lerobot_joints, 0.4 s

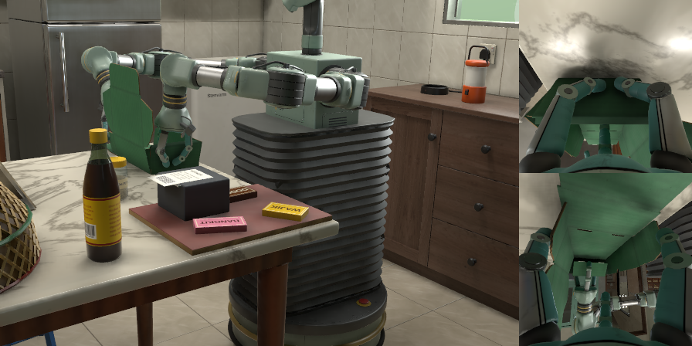R joints 93 37 -84 67 -84 107 10, 558 -150 79, -21 63 -74, -94 8 33, 142, tips 0 -82 146, 71 41 147, -71 41 146. L joints 98 29 -91 86 -111 104 58, 552 113 34, 1 -15 -99, 84 54 -8, 45, tips 0 23 145, 10 -2 145, -50 -31 146. Torso joints 136. Base. Camera 1194 1570 453, -51 -81 -27, -85 53 2
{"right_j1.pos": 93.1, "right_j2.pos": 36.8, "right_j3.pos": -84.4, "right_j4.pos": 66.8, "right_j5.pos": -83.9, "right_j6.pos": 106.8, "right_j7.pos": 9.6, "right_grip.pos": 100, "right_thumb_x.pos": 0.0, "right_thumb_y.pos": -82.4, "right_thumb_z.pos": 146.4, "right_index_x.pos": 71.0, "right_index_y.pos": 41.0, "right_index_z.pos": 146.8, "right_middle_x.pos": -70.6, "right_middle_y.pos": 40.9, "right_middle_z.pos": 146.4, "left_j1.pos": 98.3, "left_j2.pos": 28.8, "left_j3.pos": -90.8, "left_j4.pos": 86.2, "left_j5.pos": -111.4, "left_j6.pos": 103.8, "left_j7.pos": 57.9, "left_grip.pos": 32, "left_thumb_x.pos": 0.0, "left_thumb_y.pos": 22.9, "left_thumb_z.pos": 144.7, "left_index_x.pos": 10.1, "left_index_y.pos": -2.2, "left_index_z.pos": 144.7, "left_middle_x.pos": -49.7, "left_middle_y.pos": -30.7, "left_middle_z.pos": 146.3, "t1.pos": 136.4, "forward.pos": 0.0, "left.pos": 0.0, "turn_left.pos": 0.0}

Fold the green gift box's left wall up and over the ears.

{"right_j1.pos": 90.3, "right_j2.pos": 44.1, "right_j3.pos": -79.9, "right_j4.pos": 83.9, "right_j5.pos": -82.9, "right_j6.pos": 96.3, "right_j7.pos": 27.6, "right_grip.pos": 100, "right_thumb_x.pos": 0.0, "right_thumb_y.pos": -81.7, "right_thumb_z.pos": 146.6, "right_index_x.pos": 70.9, "right_index_y.pos": 40.9, "right_index_z.pos": 146.8, "right_middle_x.pos": -70.5, "right_middle_y.pos": 40.9, "right_middle_z.pos": 146.5, "left_j1.pos": 98.3, "left_j2.pos": 28.7, "left_j3.pos": -91.1, "left_j4.pos": 86.1, "left_j5.pos": -111.6, "left_j6.pos": 103.9, "left_j7.pos": 57.9, "left_grip.pos": 21, "left_thumb_x.pos": 0.0, "left_thumb_y.pos": 22.6, "left_thumb_z.pos": 144.6, "left_index_x.pos": 5.2, "left_index_y.pos": -2.7, "left_index_z.pos": 142.7, "left_middle_x.pos": -43.2, "left_middle_y.pos": -24.5, "left_middle_z.pos": 146.3, "t1.pos": 136.3, "forward.pos": -0.1, "left.pos": 0.0, "turn_left.pos": 0.0}
